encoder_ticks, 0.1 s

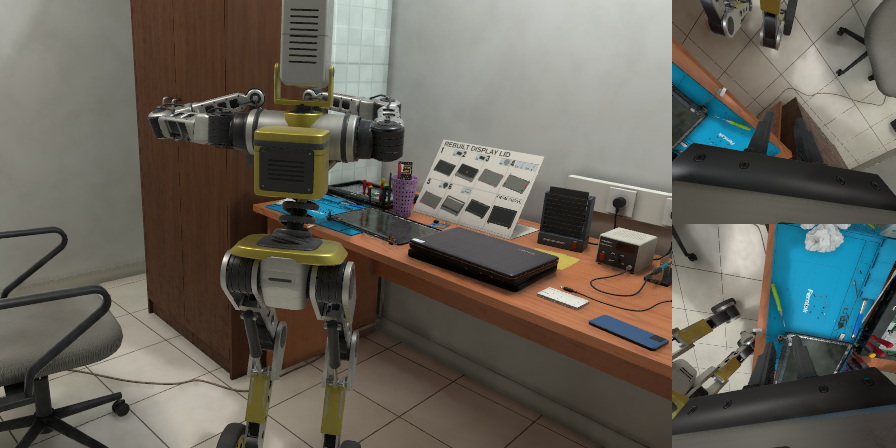R joints 98 -2 -88 66 -84 96 -9, 466 64 963, -1 -2 -100, 98 -21 0, 24. L joints 82 62 -64 133 -80 106 72, 309 221 964, 0 0 -100, 0 100 0, 30. Torso joints 349. Base. Camera -1441 -353 1320, 94 16 -29, 18 -98 4
3162,2024,1049,2798,1097,3145,1943,24,2981,2753,1318,3564,1143,3256,2867,30,349,0,0,2048

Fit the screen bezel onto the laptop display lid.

3163,2026,1049,2800,1097,3145,1943,24,2981,2750,1318,3564,1143,3257,2869,30,349,8,0,1999
